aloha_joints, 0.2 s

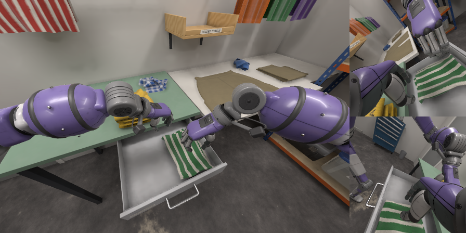R joints 96 53 -71 120 97 -65 -35, 401 -79 883, 0 -1 -100, -9 100 -1, 34, tips 15 23 124, 21 71 125, 4 71 125, -12 72 121. L joints 104 46 -81 119 58 -58 21, 498 51 883, 13 5 -99, -59 80 -4, 33, tips 15 -23 124, 21 -71 125, 4 -71 125, -12 -71 122. Torso joints 369. Base. Head 0 45. Camera 185 0 1251, 71 0 -71, 0 -100 0
[1.808, 0.807, -1.408, 2.077, 1.005, -1.015, 0.364, 0.35, 0.015, -0.023, 0.124, 0.021, -0.071, 0.125, 0.004, -0.071, 0.125, -0.012, -0.071, 0.122, 1.683, 0.925, -1.240, 2.089, 1.693, -1.138, -0.606, 0.35, 0.015, 0.023, 0.124, 0.021, 0.071, 0.125, 0.004, 0.071, 0.125, -0.012, 0.072, 0.121, 0.369, 0.000, 0.000, 0.000, -0.001, 0.784]

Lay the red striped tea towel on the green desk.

[1.806, 0.846, -1.400, 2.120, 0.995, -1.034, 0.398, 0.35, 0.015, -0.023, 0.124, 0.021, -0.072, 0.125, 0.004, -0.071, 0.125, -0.012, -0.072, 0.121, 1.709, 0.929, -1.264, 2.107, 1.685, -1.117, -0.562, 0.35, 0.015, 0.022, 0.125, 0.021, 0.071, 0.126, 0.004, 0.071, 0.125, -0.012, 0.072, 0.121, 0.370, 0.000, 0.000, 0.000, -0.002, 0.783]
